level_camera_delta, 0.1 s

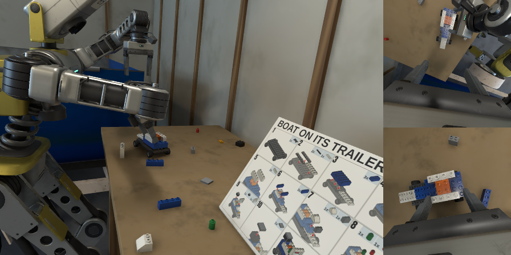R -136 342 1025, 38 89 27, 57 0 -82, 75. L -212 106 1132, 0 100 0, -81 0 -59, 86. Base. Camera 419, 2 27 96, 100 -9 0

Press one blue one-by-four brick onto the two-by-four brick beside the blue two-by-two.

R499499500500500500500 L500500500 B500500500
